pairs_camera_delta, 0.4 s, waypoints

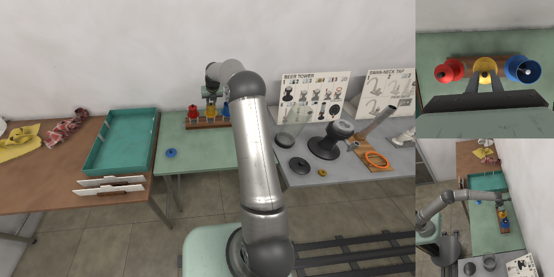R 19 -201 906, -4 43 90, 99 -12 10, 25. Base. Camera 725, 0 -65 -76

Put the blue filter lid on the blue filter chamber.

position x=+0 y=-16 z=-20 | base forward=+0 left=+0 turn_left=+0.0
